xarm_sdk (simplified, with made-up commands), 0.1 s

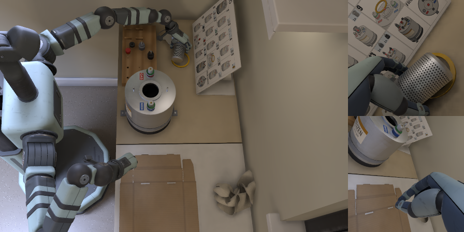R 360 -264 1048, 0 0 -100, 83 56 0, 0, tips 13 37 104, 14 46 105, 5 37 57, -8 35 50. L 675 374 800, -3 -8 -100, -94 35 0, 67, tips 13 1 105, 20 -79 105, 5 -79 105, -8 -34 55. Base. Camera 372 -599 2264, 14 38 -91, 99 -14 9
right.set_servo_cartesian([360.3, -263.7, 1047.7, 180.0, 0.2, 124.3])
right.set_gripper_position(0)
right.move_thumb(12.7, 36.8, 103.9)
right.move_index(13.6, 46.3, 104.7)
right.move_middle(5.4, 37.2, 57.0)
right.move_ring(-8.3, 35.2, 50.1)
left.set_servo_cartesian([675.3, 373.8, 800.2, -179.9, -5.1, -110.6])
left.set_gripper_position(707)
left.move_thumb(12.7, 0.6, 104.5)
left.move_index(19.9, -78.9, 105.4)
left.move_middle(5.1, -79.3, 105.3)
left.move_ring(-8.4, -34.2, 55.5)
base.move(0.0, 0.0, 0.0)

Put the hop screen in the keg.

right.set_servo_cartesian([360.1, -263.8, 1047.7, 180.0, 0.2, 124.3])
right.set_gripper_position(5)
right.move_thumb(12.6, 39.2, 103.0)
right.move_index(13.8, 43.7, 103.8)
right.move_middle(5.4, 37.2, 57.1)
right.move_ring(-8.2, 35.3, 49.6)
left.set_servo_cartesian([675.0, 374.1, 800.4, -179.9, -5.1, -110.6])
left.set_gripper_position(661)
left.move_thumb(12.7, -2.9, 104.5)
left.move_index(19.9, -75.9, 105.4)
left.move_middle(5.1, -75.8, 105.3)
base.move(-0.1, -0.2, 0.0)
